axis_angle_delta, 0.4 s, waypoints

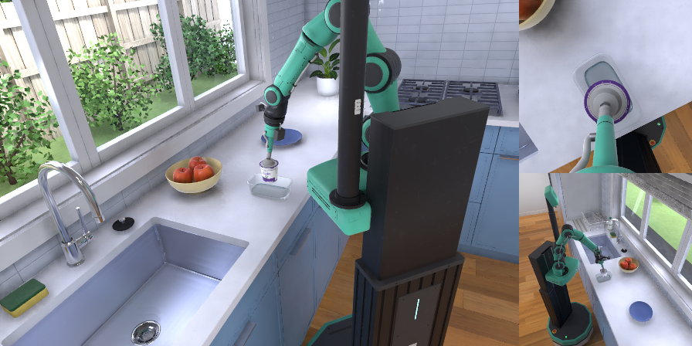R 374 242 1035, 18 14 -97, 32 -95 -7, 0. Camera -718 571 1632, 85 -23 -48, -31 -95 -9

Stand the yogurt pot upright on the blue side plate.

position: 5.3 -2.7 3.8; rotation: 0.28 -0.50 -0.82 7.8
